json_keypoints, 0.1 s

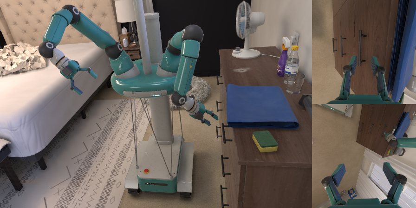R 520 -163 1071, 0 64 -77, -26 74 62, 96. L 399 387 804, -30 64 -71, 0 74 67, 39. Camera 1422 364 1480, -85 -21 -48, -18 98 -12
{"right": {"points": [519.9, -239.7, 1162.9, 535.4, -205.8, 1035.0, 504.9, -119.8, 1106.7]}, "left": {"points": [435.0, 310.7, 889.2, 399.4, 409.4, 823.8, 399.5, 365.2, 784.2]}}

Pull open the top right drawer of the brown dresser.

{"right": {"points": [519.6, -239.4, 1163.3, 535.0, -205.6, 1035.3, 504.6, -119.6, 1106.9]}, "left": {"points": [431.8, 321.6, 848.8, 395.2, 423.1, 788.6, 395.4, 381.1, 746.7]}}
